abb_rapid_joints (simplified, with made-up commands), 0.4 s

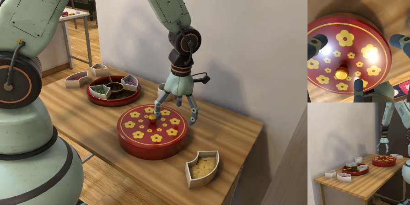R joints 32 21 120 10 33 117, 337 -219 113, 1 1 -100, -92 -39 -1, 105, tips 0 -61 147, 52 30 147, -53 30 146. Torso joints 260. Base. Camera -227 -514 556, 69 48 -54, 58 -81 3
MoveAbsJ [31.9,20.8,119.6,9.8,32.5,117.3], v10, fine, tool0;
g_MoveTo 105.2;
Set_thumb [0.0,-60.8,146.5];
Set_index [52.1,30.0,146.6];
Set_middle [-52.9,30.3,146.5];
Set_torso [260.1];
Set_base [0.0,0.0,0.0];

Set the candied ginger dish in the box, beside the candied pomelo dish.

MoveAbsJ [47.6,25.5,114.8,11.3,34.2,140.4], v400, fine, tool0;
g_MoveTo 105.7;
Set_thumb [0.0,-61.1,146.6];
Set_index [53.3,30.8,146.4];
Set_middle [-53.4,30.5,146.3];
Set_base [-0.1,0.2,0.0];
